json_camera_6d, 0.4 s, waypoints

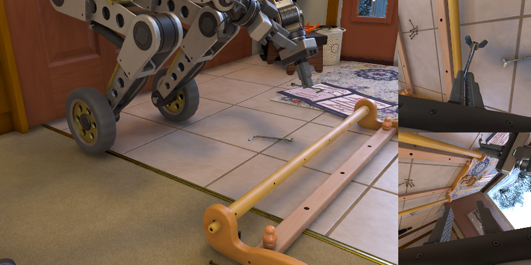R 209 -222 970, 79 33 51, -15 -71 69, 42. L 322 -146 1207, 28 96 -2, -47 15 87, 5. Camera 535, -3 -93 -38
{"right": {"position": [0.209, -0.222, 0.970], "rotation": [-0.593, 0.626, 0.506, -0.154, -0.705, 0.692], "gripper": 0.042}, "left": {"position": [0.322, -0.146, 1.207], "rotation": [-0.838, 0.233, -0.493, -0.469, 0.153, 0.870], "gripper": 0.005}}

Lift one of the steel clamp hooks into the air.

{"right": {"position": [0.209, -0.222, 0.970], "rotation": [-0.516, -0.095, 0.851, 0.331, -0.939, 0.095], "gripper": 0.042}, "left": {"position": [0.324, -0.162, 1.113], "rotation": [-0.812, 0.115, -0.573, -0.524, 0.289, 0.801], "gripper": 0.000}}
